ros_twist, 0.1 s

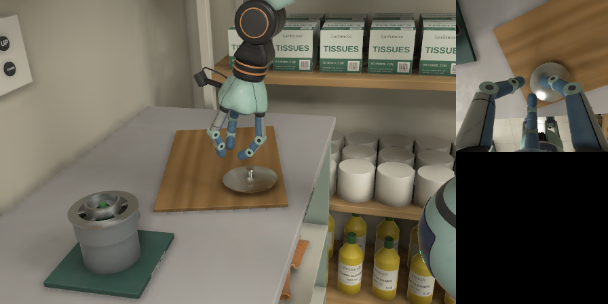R 443 9 105, 26 2 -97, -55 -82 -16, 29, tips 0 -23 147, 19 11 147, -19 11 147. Base. Camera 149 811 493, 32 -85 -42, -94 -33 -6

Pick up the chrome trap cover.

twist: {linear: {x: -0.071, y: -0.137, z: -0.060}, angular: {x: 0.03, y: 0.75, z: -0.38}}
gripper: {position: 0.029}
thumb: {thumb_x: 0.000, thumb_y: 0.000, thumb_z: 0.000}
index: {index_x: 0.000, index_y: 0.000, index_z: 0.000}
middle: {middle_x: 0.000, middle_y: 0.000, middle_z: 0.000}
cmd_vel: {linear: {x: 0.000, y: 0.000}, angular: {z: 0.00}}
